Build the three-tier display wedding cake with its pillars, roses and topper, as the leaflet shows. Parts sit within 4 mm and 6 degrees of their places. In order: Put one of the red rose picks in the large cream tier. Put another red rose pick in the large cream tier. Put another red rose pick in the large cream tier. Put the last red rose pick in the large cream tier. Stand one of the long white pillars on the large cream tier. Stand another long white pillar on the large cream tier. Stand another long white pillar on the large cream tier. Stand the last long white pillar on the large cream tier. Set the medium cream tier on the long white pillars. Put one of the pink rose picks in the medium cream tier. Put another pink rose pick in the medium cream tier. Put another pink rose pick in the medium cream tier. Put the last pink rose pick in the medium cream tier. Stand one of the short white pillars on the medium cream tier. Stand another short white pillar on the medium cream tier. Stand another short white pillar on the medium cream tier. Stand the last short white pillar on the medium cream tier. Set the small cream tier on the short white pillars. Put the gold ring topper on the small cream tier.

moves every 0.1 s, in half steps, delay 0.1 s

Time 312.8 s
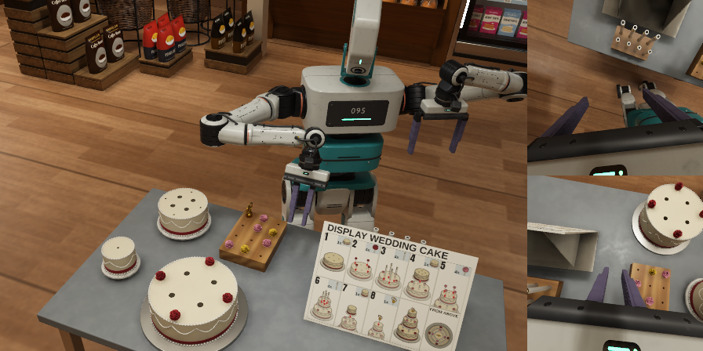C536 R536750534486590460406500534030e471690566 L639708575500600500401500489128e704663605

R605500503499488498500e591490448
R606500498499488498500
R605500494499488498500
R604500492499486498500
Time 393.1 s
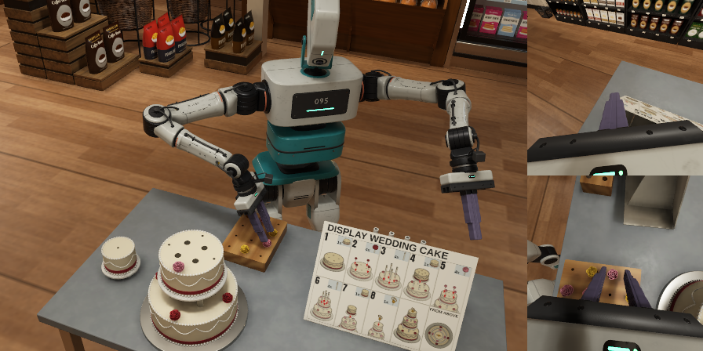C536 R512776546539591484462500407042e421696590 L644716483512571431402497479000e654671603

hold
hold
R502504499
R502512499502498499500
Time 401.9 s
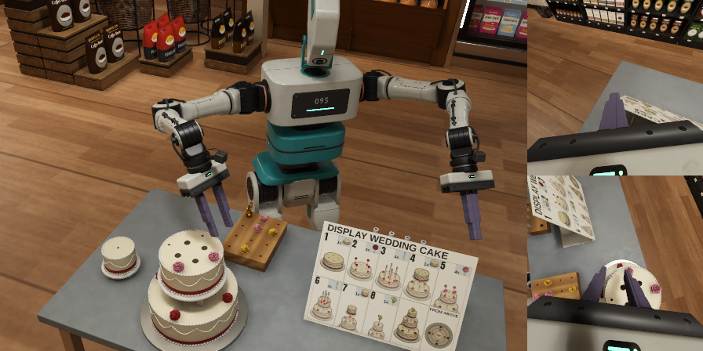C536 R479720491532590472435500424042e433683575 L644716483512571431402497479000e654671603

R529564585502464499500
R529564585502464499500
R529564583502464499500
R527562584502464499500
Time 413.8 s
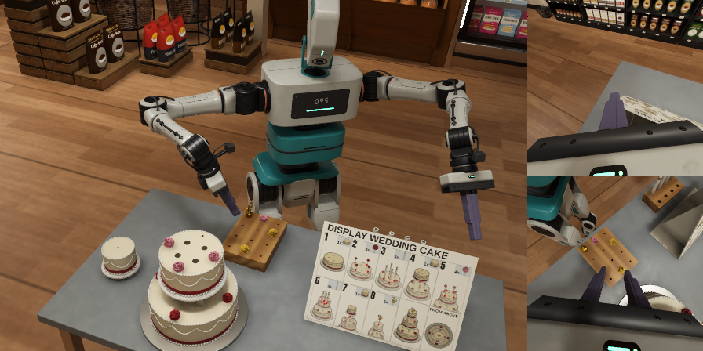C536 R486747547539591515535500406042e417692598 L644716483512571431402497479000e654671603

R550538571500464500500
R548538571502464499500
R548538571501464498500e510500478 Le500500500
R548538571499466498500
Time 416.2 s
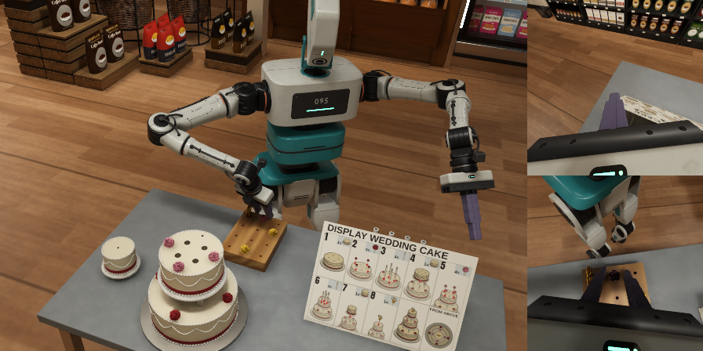C536 R510781579526591534580500440042e426699584 L644716483512571431402497479000e654671603

R500518500e505500494
Re501494498
hold
hold
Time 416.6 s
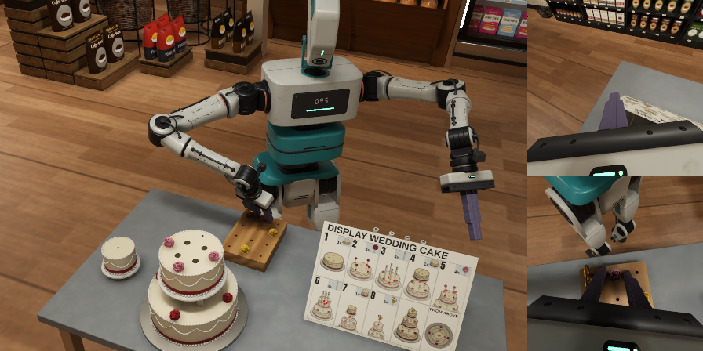C536 R510784579526591534580500440042e426700583 L644716483512571431402497479000e654671603

R500498500500500500480
hold
hold
hold
hold
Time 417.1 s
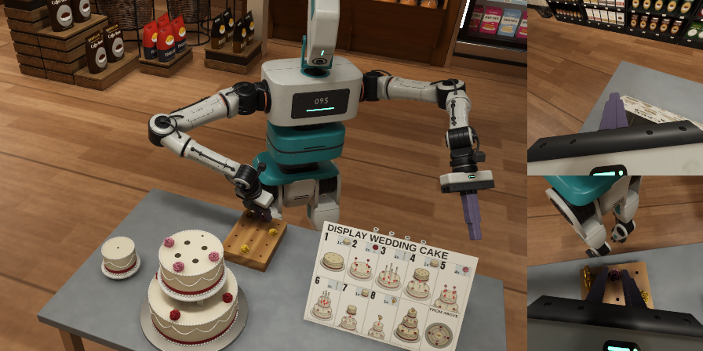C536 R510784579526591534580500440027e426700583 L644716483512571431402497479000e654671603

hold
hold
R500500500500500500493
R500500500500500500504
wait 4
R500480500
R500456500
R499432498
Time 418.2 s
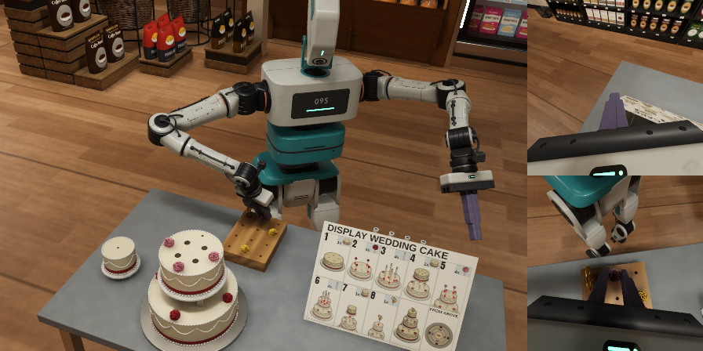C536 R510781579526591534580499440027e426699583 L644716483512571431402497479000e654671603

R499412496500502500500
R494406485500506500500
R483410470502512499500
R472424448502520499500
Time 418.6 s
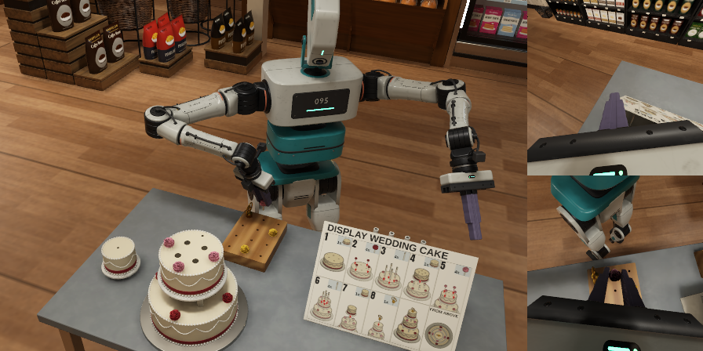C536 R509762577527591532578499437027e423695587 L644716483512571431402497479000e654671603

R465438429502526501500
R460450420502528501500
R457458417500530500500
R456458415498532501500
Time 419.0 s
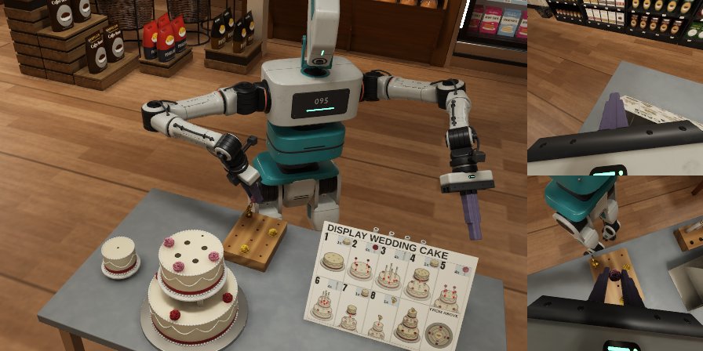C536 R500749561533590527564500423027e421692591 L644716483512571431402497479000e654671603

R455458417500532500500
R457460417500530500500
R456460415499530502500
R456460415499532502500
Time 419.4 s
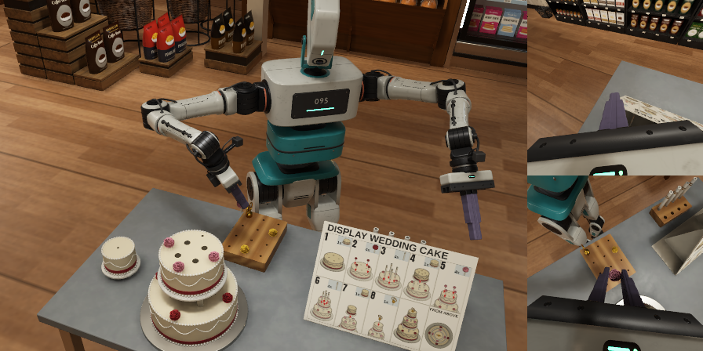C536 R490740543539590519543500410027e421691591 L644716483512571431402497479000e654671603

R456458415498532501500e513486482
R454458415498532501500e516480477
R454458413499532502500
R454460415499532502500
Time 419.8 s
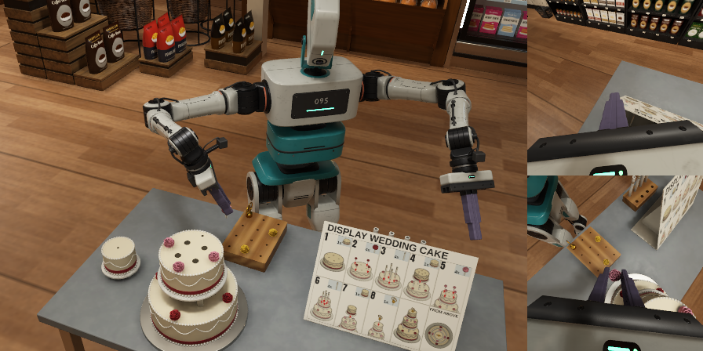C536 R479730524542590509520500402027e423688587 L644716483512571431402497479000e654671603

R456460415499532502500
R456462415498530501500
R458468421498528501500
R469494444499520502500
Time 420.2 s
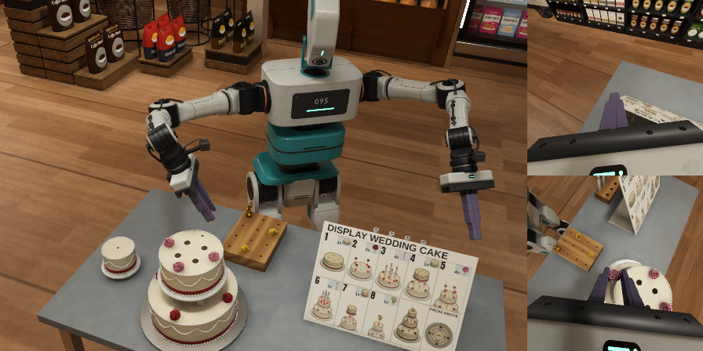C536 R469721506543590499497500400027e430685578 L644716483512571431402497479000e654671603

R485520471499512502500
R495520489
hold
R500502500
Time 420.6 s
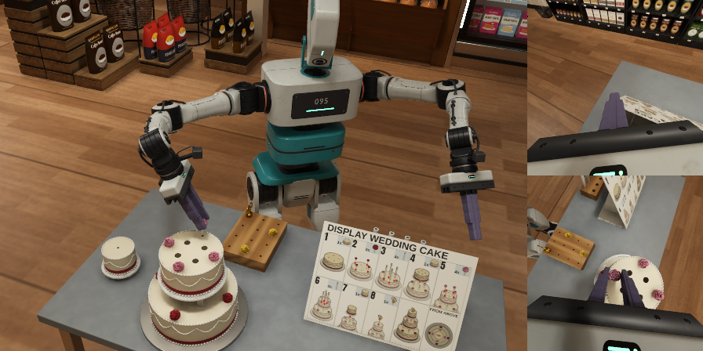C536 R466723500542591495489500401027e433684575 L644716483512571431402497479000e654671603

hold
R500500500
hold
R500502500
R501506502
R499510504
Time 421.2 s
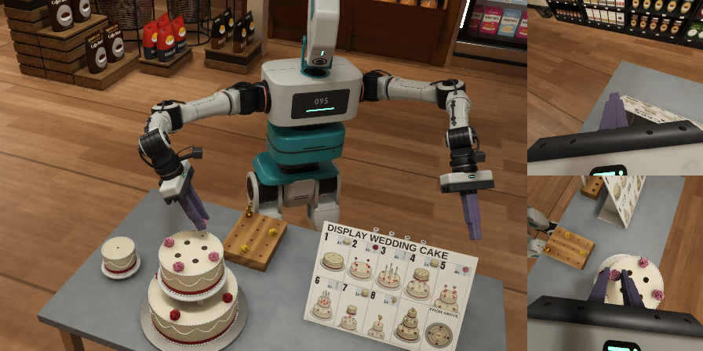C536 R466724500542591495489500401027e432684575 L644716483512571431402497479000e654671603

R501510502
R500510500
R500510500
R500510500
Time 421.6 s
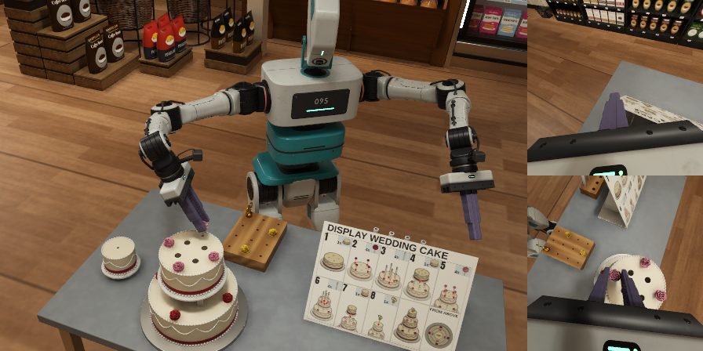C536 R466726501542591495489500401027e432685576 L644716483512571431402497479000e654671603

R500510500
R500512500
R500510500499500498500
R500510500
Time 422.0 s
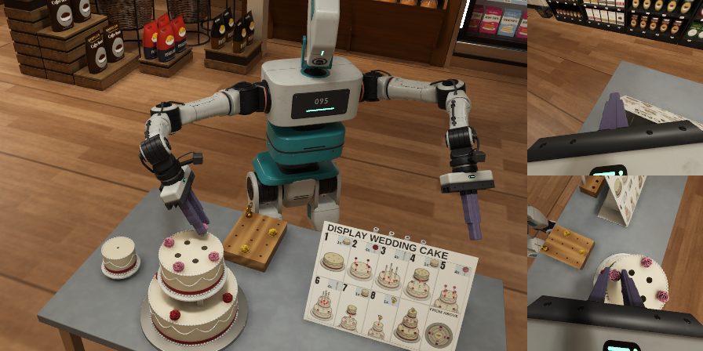C536 R466728501542591495489500401027e431686576 L644716483512571431402497479000e654671603

R500510500
R500510500
R500510500
R500510500
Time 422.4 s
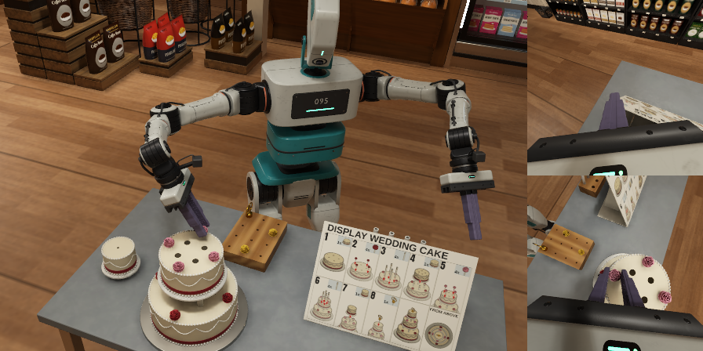C536 R466730501543590495489500401027e431687577 L644716483512571431402497479000e654671603

R500510500
R500508500
hold
hold
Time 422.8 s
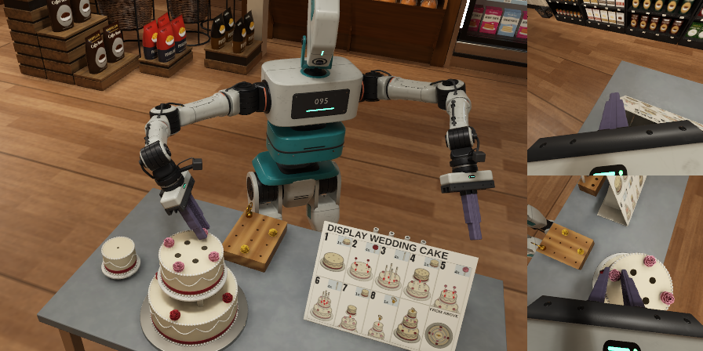C536 R466732501543590495489500401027e430688577 L644716483512571431402497479000e654671603

hold
R500500500500500500515
hold
hold
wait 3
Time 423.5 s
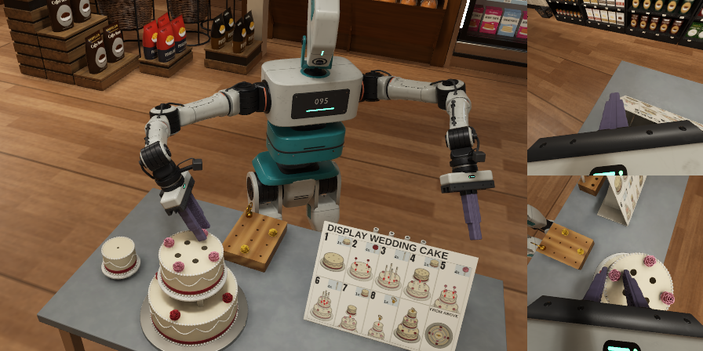C536 R466732501543590495489499401042e430688577 L644716483512571431402497479000e654671603

R500490500
R500470500
R510456507
R536450523501502502500e496480507
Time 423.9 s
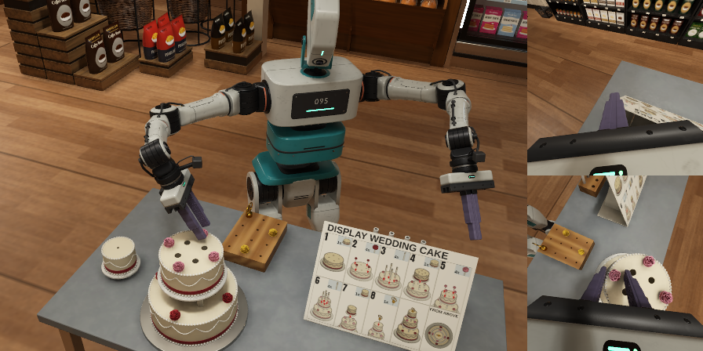C536 R466730501543590495489500401042e431687577 L644716483512571431402497479000e654671603

R559460539502504501488
R577480550502504499500
R585496556499504498500
R586500560499506498500
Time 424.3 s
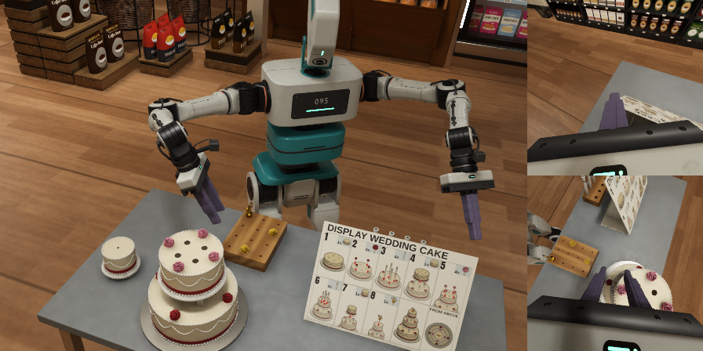C536 R478721508542591494487500401042e429685580 L644716483512571431402497479000e654671603

R588500560502506499500
R590502557502504499500
R591504555501504498500e503492497
R592508552501504498500
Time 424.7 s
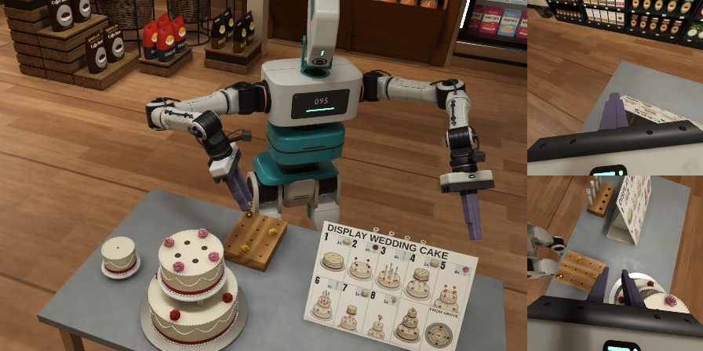C536 R497722520541591492482499402030e427686582 L644716483512571431402497479000e654671603

R594512550502504499500
R594518543502506499500
R595522539501506498500
R594526535501504498500
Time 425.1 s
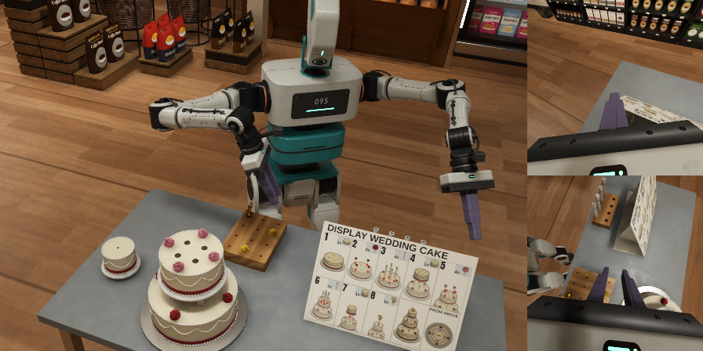C536 R518724531540591490478500402030e431684577 L644716483512571431402497479000e654671603

R595530533502504499500e548486457
R596534528500504500500
R595534524499504498500
R594538521499506498500
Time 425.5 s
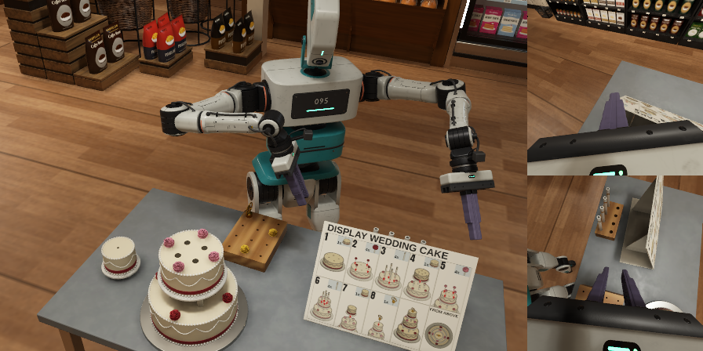C536 R540731537540591489474500403030e442681567 L644716483512571431402497479000e654671603

R593542519500506500500
R594544514500504500500
R593544512499504498500e588502466
R593546510499506498500
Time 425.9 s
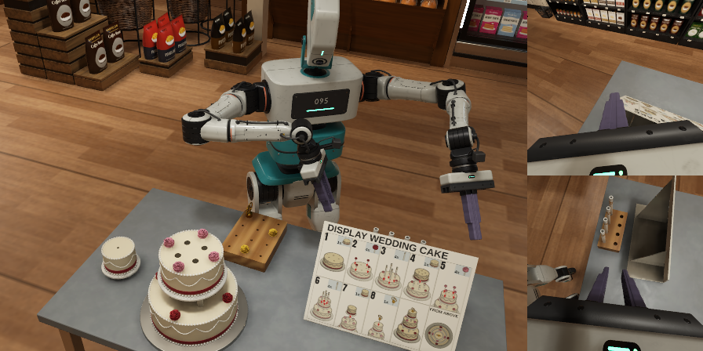C536 R561740541539591488471500404030e459682556 L644716483512571431402497479000e654671603

R592548508
R592550507500504500500
R592548507499506498500
R590546507499506498500
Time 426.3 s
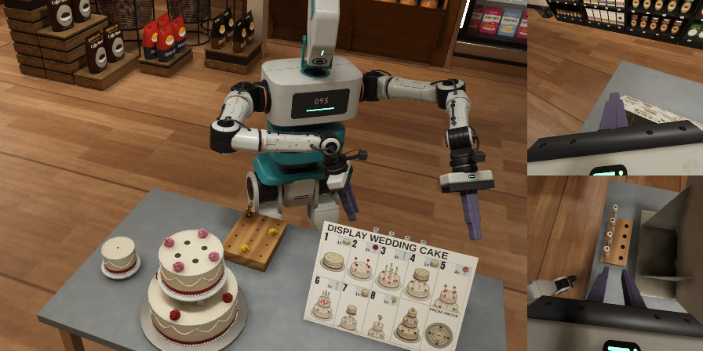C536 R581751543539591487467501405030e480685550 L644716483512571431402497479000e654671602

R579542506e580518502
R559532503499502498500
R535518500498502499500
hold
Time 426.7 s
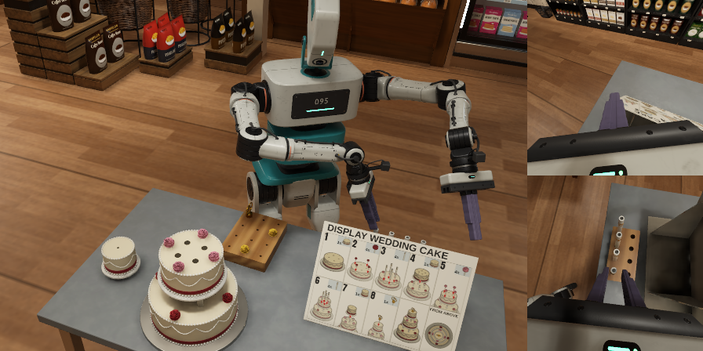C536 R599760545539591486465501406030e498690550 L644716483512571431402497479000e654671603

hold
R499500498
hold
R500504500
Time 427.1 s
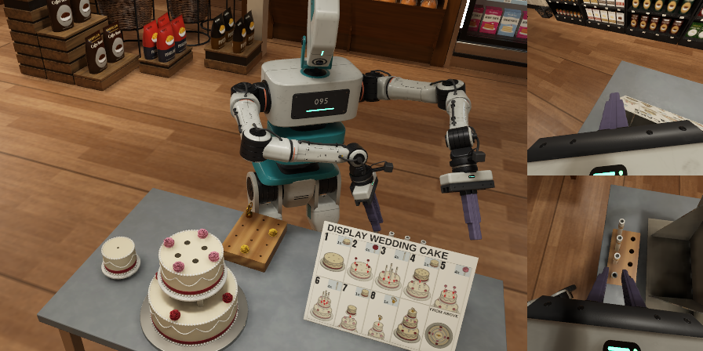C536 R600761544539591485464500407030e499690550 L644716483512571431402497479000e654671603

R499508498500502500500
R501518498
R501530498
R499536498
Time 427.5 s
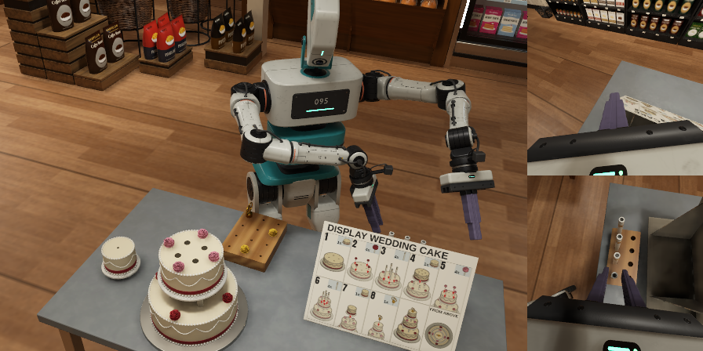C536 R601764544539591485463500407030e500691550 L644716483512571431402497479000e654671603

R500536500
R500528500
hold
R500502500
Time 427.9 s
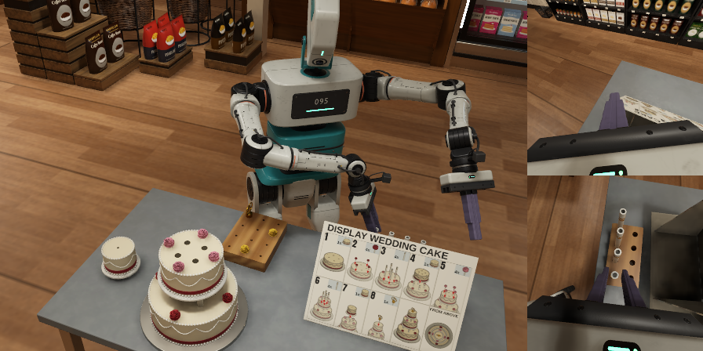C536 R600770544539591485463500407030e500696550 L644716483512571431402497479000e654671603

R500500500500500500478
hold
hold
hold
hold
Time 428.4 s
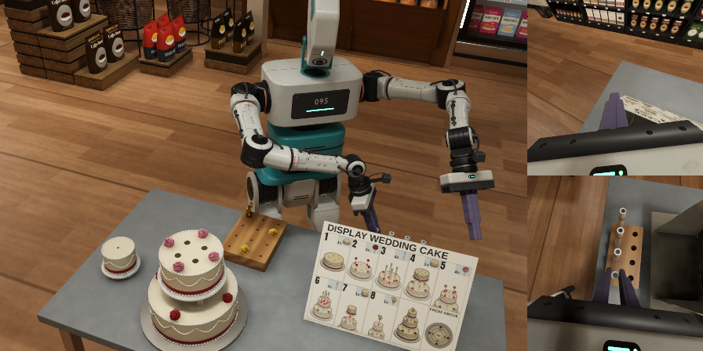C536 R600770544539591485463500407015e500696550 L644716483512571431402497479000e654671603

hold
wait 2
R500478500
R500454500
R498428501e494454500
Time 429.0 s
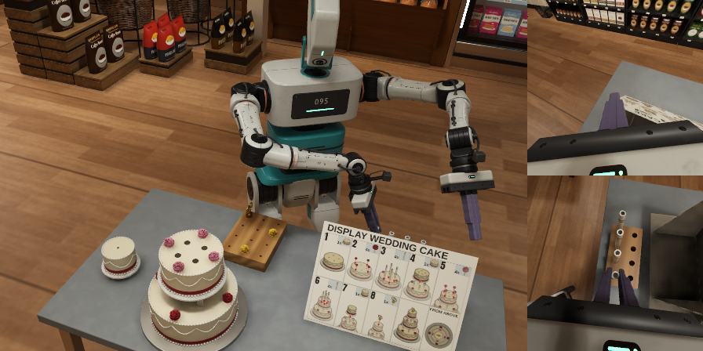C536 R601767544539591485463500407015e500695550 L644716483512571431402497479000e654671603

R491408498500502500500
R469408493500506500500
R444418487500510500500
R427432484500514500500
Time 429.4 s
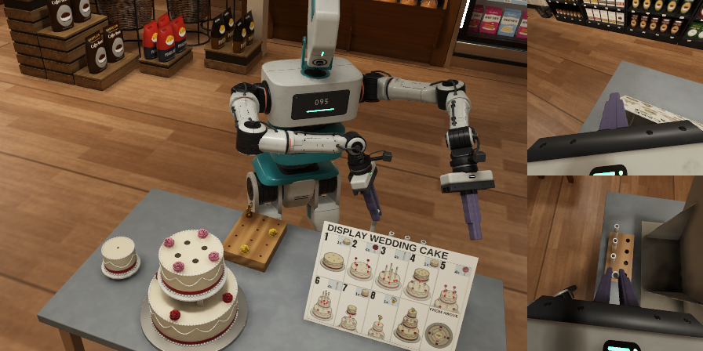C536 R596748543539591483460500408015e496685550 L644716483512571431402497479000e654671603

R415444481502516501500e422468504
R411448480502516501500e419468509
R411448480501516502500
R409450481501518502500
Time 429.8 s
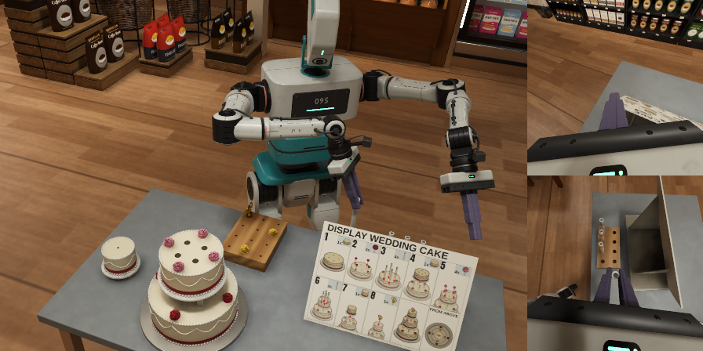C536 R577735539537591479450501414015e479677552 L644716483512571431402497479000e654671603

R410450478501518502500
R410448478501518502500
R408448479501518502500e428484532
R409452475500518500500e429486535
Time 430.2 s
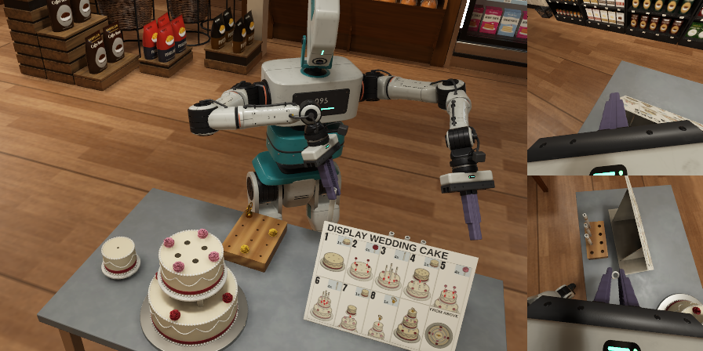C536 R557723535534591474438500421015e462674557 L644716483512571431402497479000e654671603

R409454473500518500500
R407458469501518502500
R407460467501518502500
R408464462501518502500
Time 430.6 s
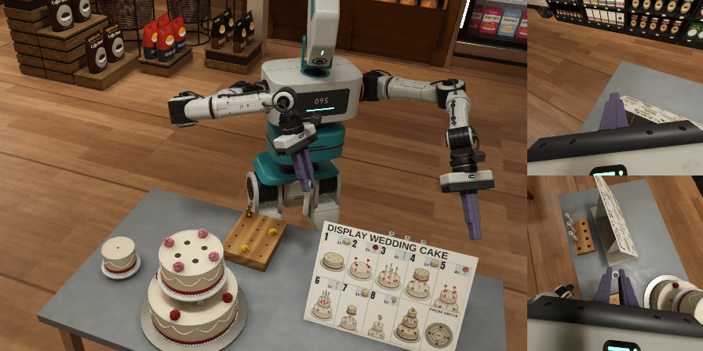C536 R536713530530591470428500430015e447672565 L644716483512571431402497479000e654671603

R407468459501518502500
R406470457500520500500e460502535
R405474455500520500500
R407478452501520502500
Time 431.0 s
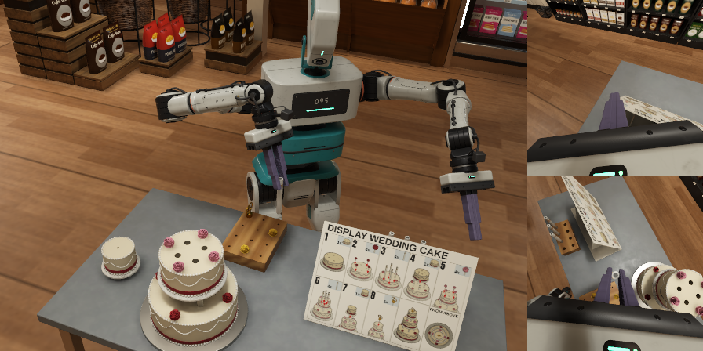C536 R515706521526591466419501441015e437674573 L644716483512571431402497479000e654671603

R410482447501520502500
R410486443498520501500
R410492441498520501500
R412496440499518502500
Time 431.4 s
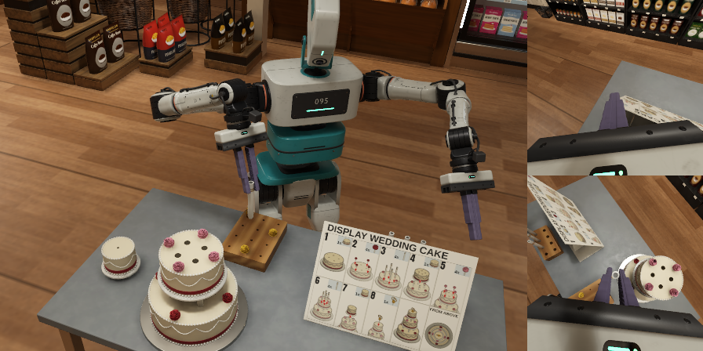C536 R495703510520591463411501454015e432676578 L644716483512571431402497479000e654671603

R413498438499518502500e495498506
R413498438498520501500e497494505
R413498438498520501500
R412500436498520501500
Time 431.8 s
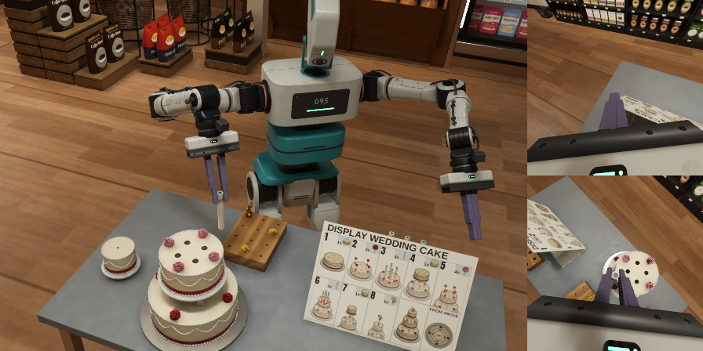C536 R475702497515591461406501467015e430677579 L644716483512571431402497479000e654671603

R414502435498520501500
R417502437499518502500
R422504441499518502500
R449518461498512501500
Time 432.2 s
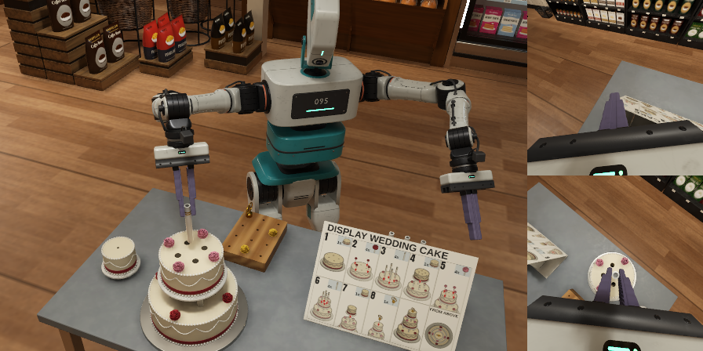C536 R455703484509591460402501480015e433676576 L644716483512571431402497479000e654671603

R476530482498506501500
R491522492
hold
hold
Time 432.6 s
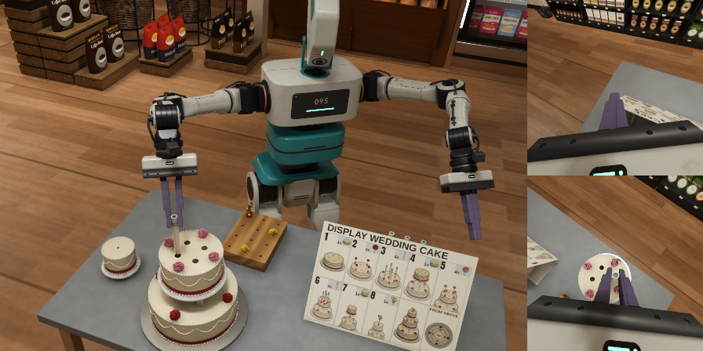C536 R450707480507591459401501485015e434677575 L644716483512571431402497479000e654671603

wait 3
R501506502
R501514504501500502500
R499524502
R498534501e489508512
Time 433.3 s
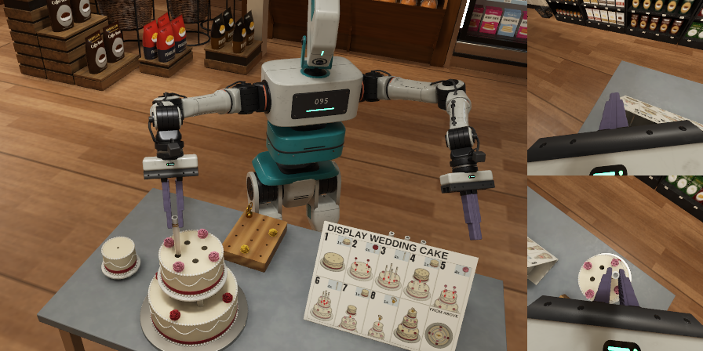C536 R450709480506591459401500485015e434678575 L644716483512571431402497479000e654671603

R500552500
R500566500
R500570500
R500562500
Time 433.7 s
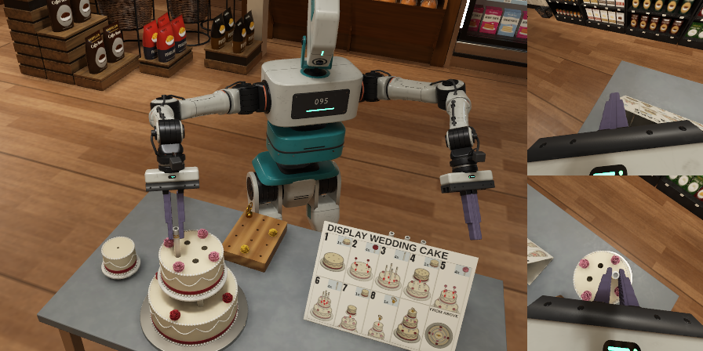C536 R450720480506591459401499485015e431682578 L644716483512571431402497479000e654671603

R501542502
R501524502
R500512500
R500504500
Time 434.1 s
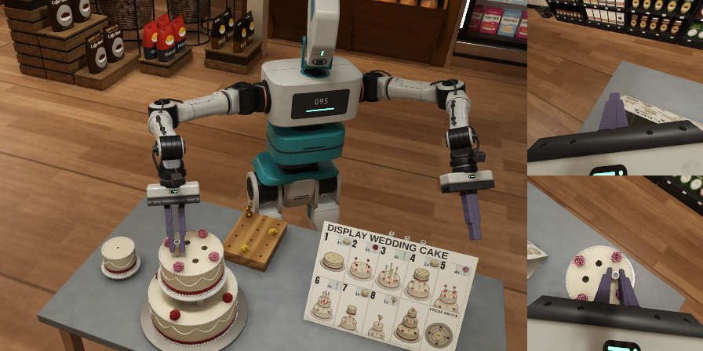C536 R450730480506591459401500485015e429685579 L644716483512571431402497479000e654671603

hold
hold
R500500500500502500515
hold
hold
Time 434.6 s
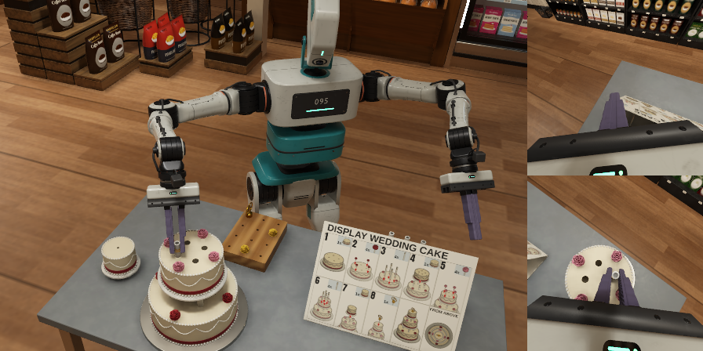C536 R450730480506591459401500485015e429685579 L644716483512571431402497479000e654671603

hold
hold
hold
R500488500
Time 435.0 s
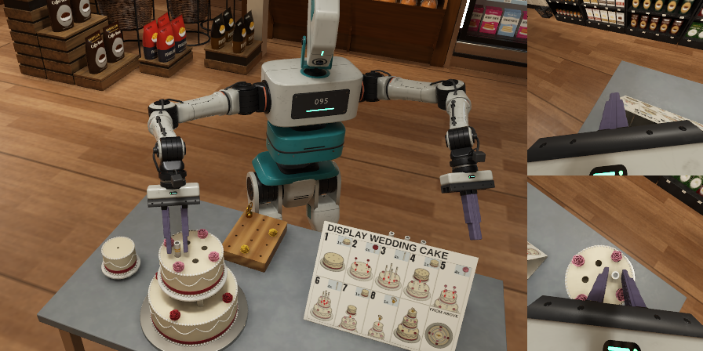C536 R450730480506591459401500485030e429685579 L644716483512571431402497479000e654671603

R500466500
R502440501500498500500
R507416504
R526412517500494500500e511466495
